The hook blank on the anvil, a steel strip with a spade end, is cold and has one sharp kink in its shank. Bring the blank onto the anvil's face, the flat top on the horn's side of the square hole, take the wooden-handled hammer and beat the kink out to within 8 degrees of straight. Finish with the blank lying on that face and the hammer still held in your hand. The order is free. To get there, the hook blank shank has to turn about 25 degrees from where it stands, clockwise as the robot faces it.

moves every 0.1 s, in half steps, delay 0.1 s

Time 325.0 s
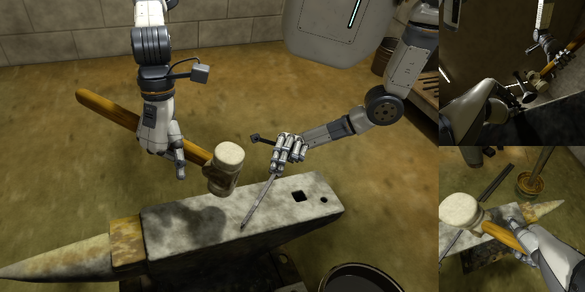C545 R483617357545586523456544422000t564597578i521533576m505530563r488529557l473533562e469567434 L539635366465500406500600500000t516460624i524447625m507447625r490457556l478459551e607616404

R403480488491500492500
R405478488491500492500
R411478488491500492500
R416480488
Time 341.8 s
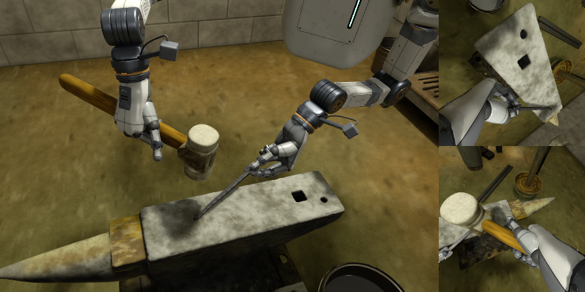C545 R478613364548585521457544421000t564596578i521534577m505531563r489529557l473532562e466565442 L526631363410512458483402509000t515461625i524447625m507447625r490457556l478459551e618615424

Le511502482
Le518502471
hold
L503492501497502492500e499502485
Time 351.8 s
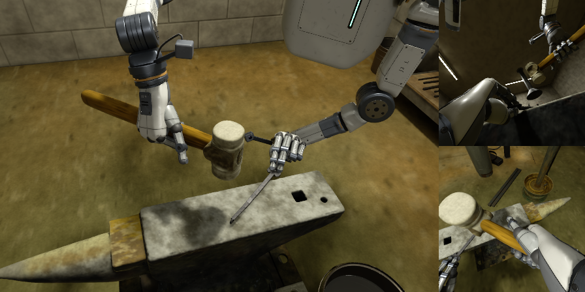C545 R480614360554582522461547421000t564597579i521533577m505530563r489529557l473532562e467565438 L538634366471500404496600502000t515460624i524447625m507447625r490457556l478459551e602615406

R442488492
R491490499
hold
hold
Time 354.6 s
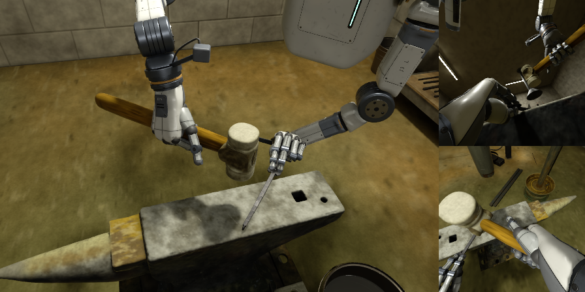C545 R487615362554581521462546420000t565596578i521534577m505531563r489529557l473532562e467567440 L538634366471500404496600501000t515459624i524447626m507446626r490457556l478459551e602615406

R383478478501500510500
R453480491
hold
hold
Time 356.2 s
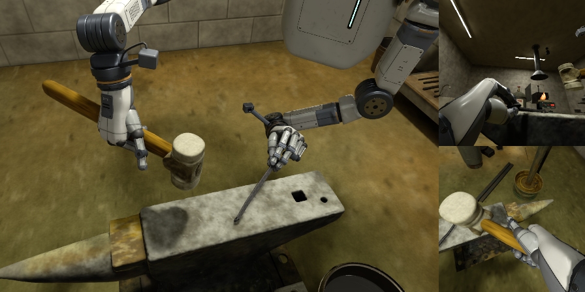C545 R472613360549584524459546422000t564596578i521534577m505531563r489529557l473532562e468564434 L537632368461515409452581534000t515460624i523447625m507447625r490457556l478459551e604616411

L499496498517502526500
L497494499520502527500
L497494499521500525500
L497494497521500525500
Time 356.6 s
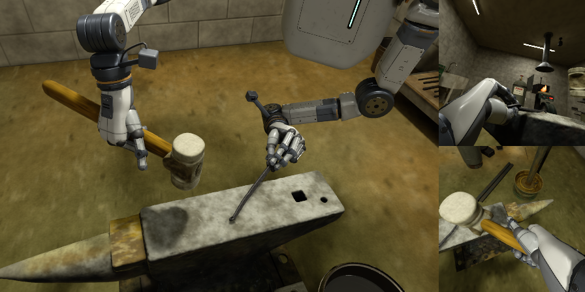C545 R472613360549584524459546422000t564596578i521534577m505531563r489529557l473532562e468564434 L536632368456521412439564546000t515460624i523447625m507447625r490457556l478459551e605616412

L497494497525500523500e504500501
L497492499528498520500
L497488499527496518500
L497488499529496518500
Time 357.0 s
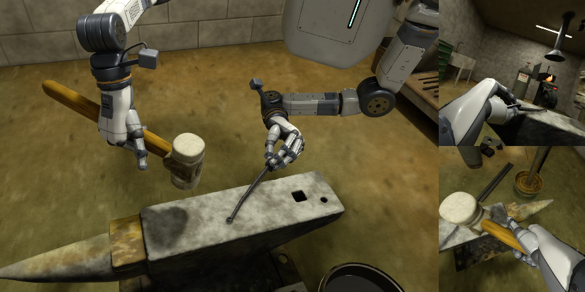C545 R472613360549584524459546422000t564596578i521534577m505531563r489529557l473532562e468564435 L535630367453531417429543556000t515460624i523447625m507447625r490457556l478459551e606616413

L497488497529496518500
L497490497529496518500e500502500
L497490497529498518500e498502494
L497488497529498518500i498509497e499500492
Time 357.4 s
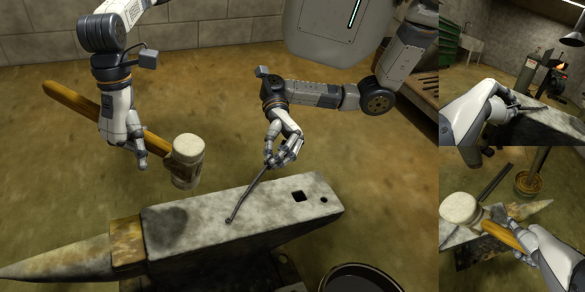C545 R472614360549584524459547422000t564596578i521534577m505531563r489529557l473532562e468564434 L534629367450543425424520561000t515460624i523447625m507447625r490457556l478459551e606616414

L497490497529498518500e497498497
L497490497531496517500e496498493
L497490497531498517500e494500494
L497490497529498516500e495500491
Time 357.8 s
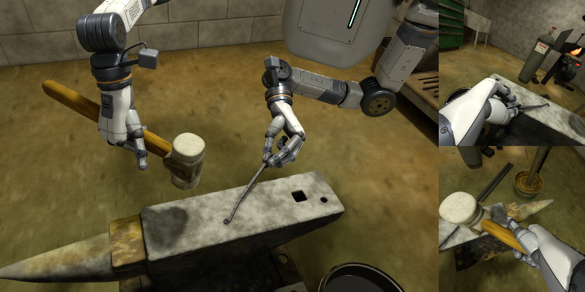C545 R472614360549584524459546422000t564596578i521534577m505531563r489529557l473532562e468564435 L533627366446553435421495562000t515460624i523448625m507446625r490457556l478459551e605616413

L498494501516498509500e496500493
hold
L501500502500500500500
hold
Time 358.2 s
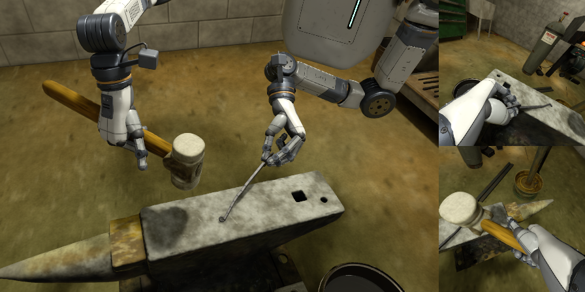C545 R472613360549584524459546422000t564596578i521534577m505531563r489529557l473532562e468564434 L533626366444555438421488560000t514460624i523448625m507446625r490457556l478459551e605616412

L502498499503500501500
L499498498510498509500
L497498499517498520500
L497498497521498525500
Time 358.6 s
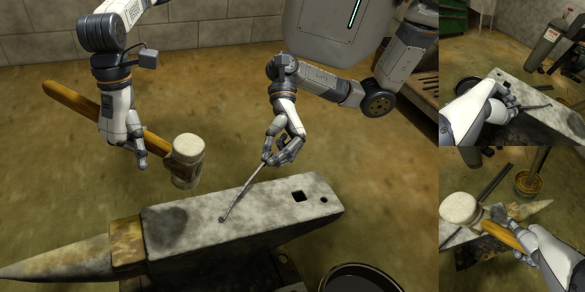C545 R472613360549584524459546422000t564596578i521534577m505531563r489529557l473532562e468564434 L532626366440555442422477558000t514460624i523448625m507446625r490457556l478459551e605616413

L499500496519496525500e508500493
L497500497519496525500e510500480
L497500497519496525500
L497500497520496527500e513500487
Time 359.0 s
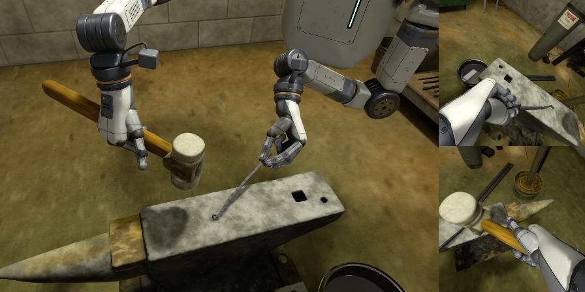C545 R472613360549584524459546422000t564596578i521534577m505531563r489529557l473532562e468564434 L531626365432551448427455551000t514460624i523448625m507446626r490457556l478459551e607616411

L497500497519496525500e514500480
L496500495519498525500
L495500497519498525500e515500499
L496500499521496525500e515500493
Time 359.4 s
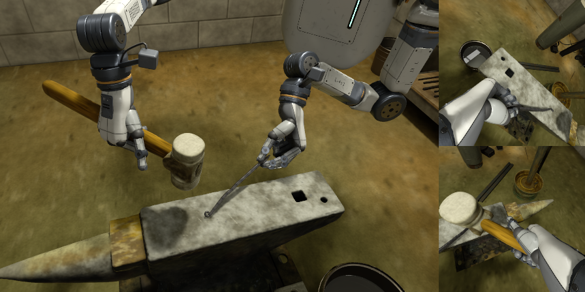C545 R472613360549584524459546422000t564596578i521534577m505531563r489529557l473532562e468564435 L530626365424545453437434541000t514460624i523448625m507446626r490457556l478459551e610616409

L497500497521496525500
L497500497521498525500
L495502497519498525500
L495502497517496526500e517500507
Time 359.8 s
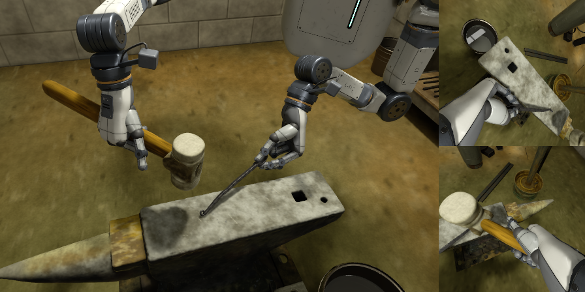C545 R472613360549584524459546422000t564596578i521534577m505531563r489529557l473532562e468564435 L528627364417537458450418528000t514460624i523448625m507446625r490457556l478459551e613616410

L496504499518496528500
L496508499516496528500
L496514499514496529500e520500533
L496518499515496531500e520498540
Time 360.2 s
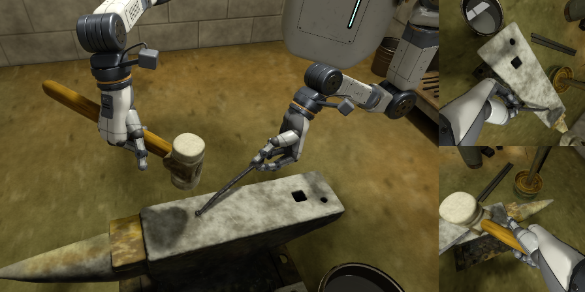C545 R472614360549584524459546422000t564596578i521534577m505531563r489529557l473532562e468564435 L527628363412524459468407515000t514460624i524448625m507446625r490457556l478459551e618616414

L496522499515498531500e522496535
L497526499511498532500
L500530500508498535500
L500526500505500532500e529494522
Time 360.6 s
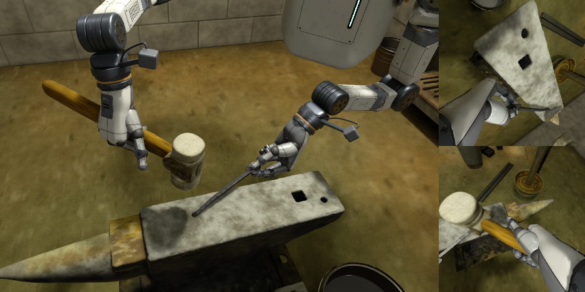C545 R472613360549584524459546422000t564596578i521534577m505531563r489529557l473532562e468564435 L526633363409505459492400505000t514460624i524448625m507446625r490457556l478459551e624615420

L500520500502500525500e513496521
L499510503501500515500e506498513
L501502502t504483494m499509495e501498504
hold
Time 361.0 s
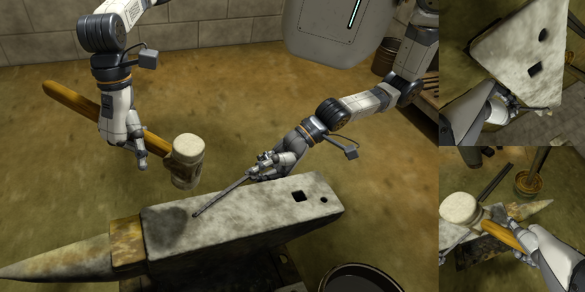C545 R472613360549584524459546422000t564596578i521534577m505531563r489529557l473532562e468564434 L526636363409495459504400504000t515460624i524448625m507447625r490457556l478459551e626615423

L500498500500500500500
R509490501490502491500
R555486507482502472500
R597500512476502462500
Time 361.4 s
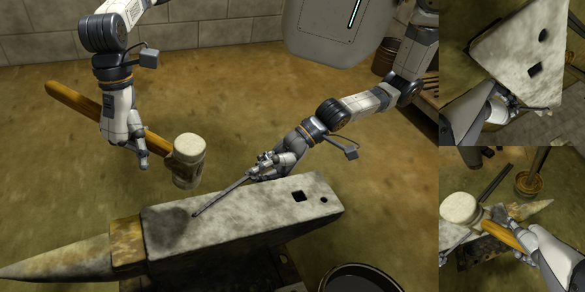C545 R477613360554581521461547421000t564597578i521534577m505531563r489529557l473532562e467565437 L526636363409495458503400504000t515460624i524447625m507447625r490457556l478459551e625614423

R580598507496500501500
R534706499524502551500
R505610503513500527500e519526462
R492390513480498465500 L500496500t502483493m499508496
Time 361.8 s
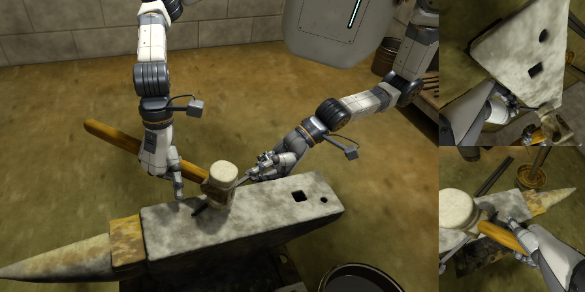C545 R488635359546586524456545422000t565597577i521530573m504529561r488529556l473533563e471573434 L526636363409496459503400503000t515460624i524447626m507447625r490457556l478459551e625614423

R487376517481500462500
R501526489498500513500
R512658498524498547500
R500528506504498505500
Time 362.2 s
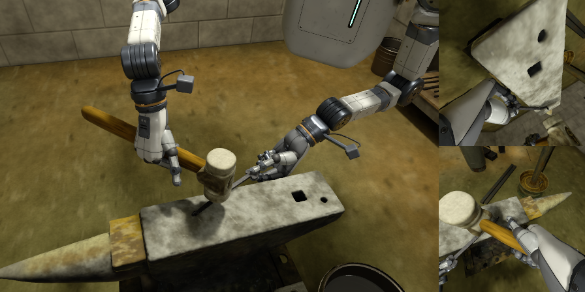C545 R488635359545586523455544422000t566596577i521530573m505529562r488529556l473533563e471574434 L526636363409496459503400503000t515459624i524447626m507446625r490457556l478459551e625614422

R486352520478498453500e466460549
R489424506489500479500e481472519
R510602486513498538500
R509640508524498538500
